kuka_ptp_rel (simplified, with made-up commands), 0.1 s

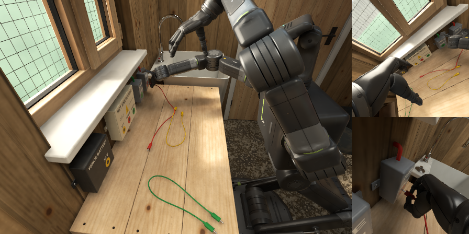R joints 106 46 -103 71 42 -83 118, 683 -473 69, 36 -18 -92, 15 -96 24, 2, tips 20 34 107, 18 58 108, 6 45 62, -10 43 56, -22 42 51. L joints 153 1 -86 70 104 -99 70, 430 -81 421, 0 0 -100, -100 0 0, 96, tips 15 12 123, 21 -106 124, 4 -106 125, -13 -107 122, -28 -104 102. Torso joints 172. Base. Camera 408 574 641, 9 -78 -62, -99 -11 -1

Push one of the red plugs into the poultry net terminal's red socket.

R: PTP_REL {A1 -0.03, A2 -0.27, A3 0.07, A4 -0.55, A5 0.06, A6 0.16, A7 -0.25}
R: GRIP(0.0)
L: PTP_REL {A1 -0.04, A2 -0.02, A3 -0.02, A4 -0.05, A5 -0.02, A6 0.02, A7 -0.05}
